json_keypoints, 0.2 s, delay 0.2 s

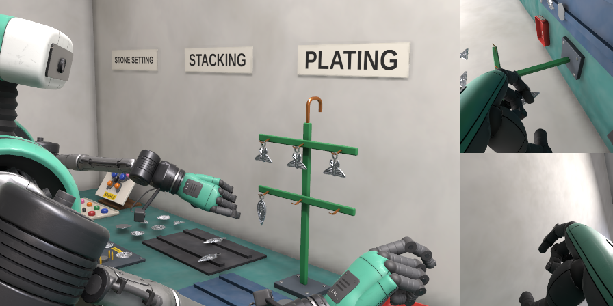R 549 -459 205, 93 -21 -30, 29 -9 95, 39, tips 15 9 115, 15 84 116, 7 43 74, -10 41 66, -21 39 59. L 574 146 150, 84 21 -51, -24 97 0, 24, tips 16 -20 107, 17 -74 108, 6 -43 74, -10 -40 66, -21 -39 59. Base. Camera 28 -947 497, 44 88 -17, 90 -45 0
{"right": {"points": [436.7, -434.5, 241.1, 540.0, -456.8, 176.8, 557.1, -461.9, 233.5], "thumb": [15.0, 9.3, 115.5], "index": [14.7, 84.3, 116.1], "middle": [6.6, 43.2, 74.1], "ring": [-9.9, 40.6, 66.0], "little": [-21.1, 39.3, 59.4]}, "left": {"points": [473.7, 121.4, 211.0, 568.9, 167.5, 150.3, 579.3, 124.9, 150.1], "thumb": [16.2, -19.8, 106.6], "index": [16.6, -74.0, 108.0], "middle": [6.3, -43.5, 73.9], "ring": [-10.1, -40.1, 65.9], "little": [-21.1, -39.4, 59.3]}, "base": [0.0, 0.0, 0.000]}

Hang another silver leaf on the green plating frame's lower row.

{"right": {"points": [437.0, -434.6, 241.5, 540.2, -456.9, 177.3, 557.2, -462.0, 233.7], "thumb": [14.9, 10.0, 115.1], "index": [14.8, 83.9, 116.1], "middle": [6.6, 43.2, 74.2], "ring": [-10.0, 40.4, 65.5], "little": [-20.8, 39.4, 59.3]}, "left": {"points": [505.9, 181.4, 216.2, 580.1, 220.8, 128.0, 589.8, 180.7, 127.9], "thumb": [16.2, -21.3, 106.6], "index": [16.6, -72.5, 107.5], "middle": [6.3, -43.5, 73.8], "ring": [-10.1, -40.3, 65.8], "little": [-21.2, -39.4, 59.2]}}
